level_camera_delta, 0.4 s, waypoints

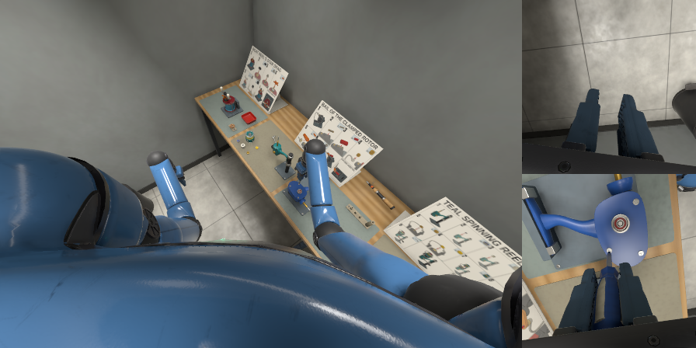R 205 758 404, 0 100 0, -87 0 -50, 24. L -410 804 383, 0 100 0, -95 0 -31, 23. Base. Camera 936, 0 88 48, 100 0 0

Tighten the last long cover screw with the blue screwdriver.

R499500499500391500476 L500500500 B500500500
